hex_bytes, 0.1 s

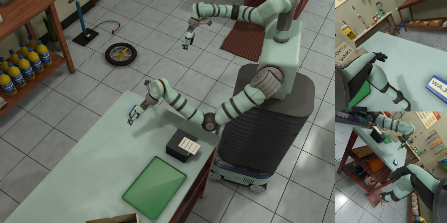R 137 1211 1359, -5 100 -9, -53 -10 -84, 44, tips 13 11 105, 18 67 105, 3 67 106. L -124 1260 907, -20 97 15, 65 2 76, 81, tips 13 27 94, 18 -105 94, 3 -105 96. Base. Camera 2180, 1 80 59, 100 -2 0

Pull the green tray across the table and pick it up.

80080080080080080077580080080080080080080080080071E7737CA7C77E98BE000800800800800800800800800800800800800
